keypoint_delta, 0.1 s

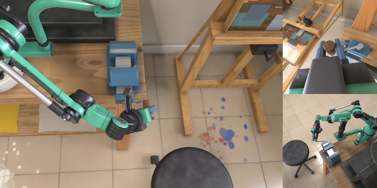R 79 715 268, 46 72 52, -82 56 -6, 21. Camera 1671, 8 91 41, 100 -8 0

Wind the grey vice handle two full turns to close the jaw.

R517548502497503499505497499
